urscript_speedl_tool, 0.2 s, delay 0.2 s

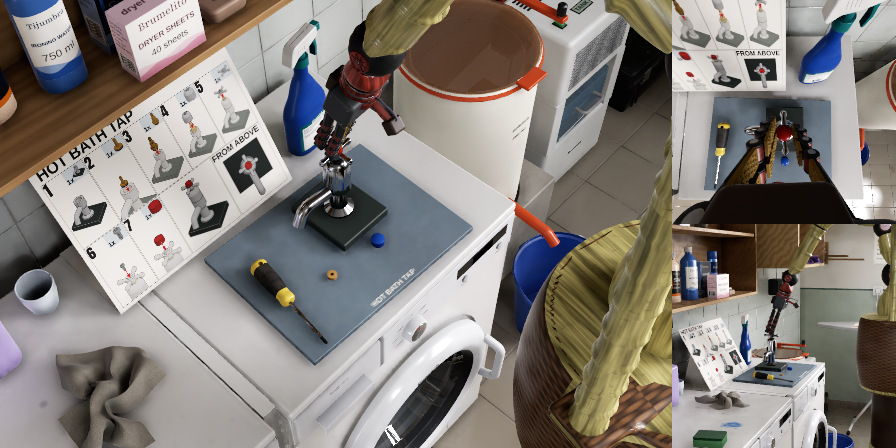R -52 1079 1003, -26 93 24, 67 0 74, 24. Camera 1296, -4 79 61, 100 5 0

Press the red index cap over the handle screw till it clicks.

speedl(in_tool([0.000, 0.000, 0.000, 0.00, 0.00, 0.00]), a=5)
rq_move(159)
